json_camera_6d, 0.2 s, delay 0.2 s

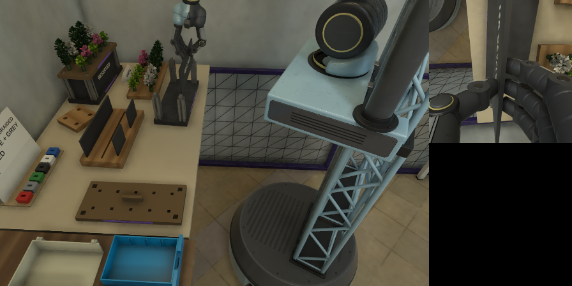R -101 -350 1066, -12 70 70, -99 -15 -2, 0, tips 0 -13 175, 30 10 178, 0 10 178, -30 9 178. Base. Camera 1521, 0 -71 -70
{"arm": {"position": [-0.101, -0.350, 1.066], "rotation": [-0.089, 0.695, -0.713, -0.989, -0.149, -0.021], "gripper": 0.000, "thumb": [0.000, -0.013, 0.175], "index": [0.030, 0.010, 0.178], "middle": [0.000, 0.010, 0.178], "ring": [-0.030, 0.009, 0.178]}, "base": [0.000, 0.000, 0.000]}

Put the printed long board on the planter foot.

{"arm": {"position": [-0.101, -0.338, 1.078], "rotation": [-0.090, 0.695, -0.713, -0.989, -0.149, -0.020], "gripper": 0.000, "thumb": [0.000, 0.004, 0.167], "index": [0.030, 0.000, 0.174], "middle": [0.000, -0.001, 0.174], "ring": [-0.030, 0.000, 0.174]}, "base": [0.000, 0.000, 0.000]}
